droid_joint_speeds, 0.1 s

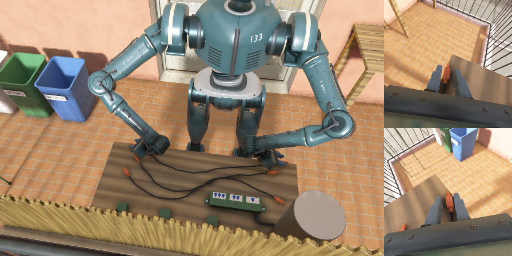R joints 59 49 -104 102 60 -108 -1, 292 -370 31, -34 -67 -66, -90 44 2, 26. L joints 73 25 -125 105 72 -103 14, 285 253 30, -16 73 -66, 98 21 -1, 26. Torso joints 487. Base. Camera 880 -37 1043, -57 -8 -82, -14 99 0

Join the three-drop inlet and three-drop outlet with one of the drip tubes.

[-0.04, -0.08, -0.08, -0.13, -0.02, 0.12, 0.01, 0.78, -0.08, -0.02, -0.01, -0.15, -0.02, 0.09, -0.06, 0.77, 0.005, 0.000, 0.000, 0.00]
